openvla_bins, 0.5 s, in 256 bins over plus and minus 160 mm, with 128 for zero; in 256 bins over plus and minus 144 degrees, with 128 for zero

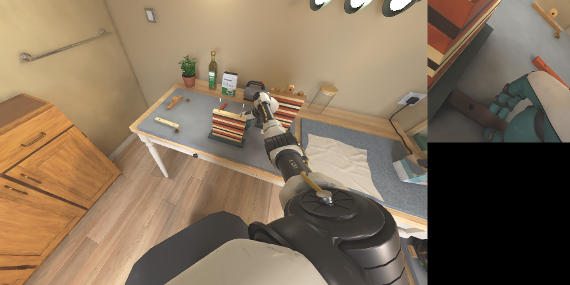R 173 -84 881, -1 63 78, -93 -30 22, 17, tips 15 30 124, 23 62 125, 6 62 125, -10 41 61, -21 40 55. Base. Head -29 49. Camera 666, 2 -63 -78

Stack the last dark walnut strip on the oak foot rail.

129 108 106 128 129 130 6 128 128 128 128 128 128 128 128 128 128 129 126 127 129 126 128 128 128 128 128
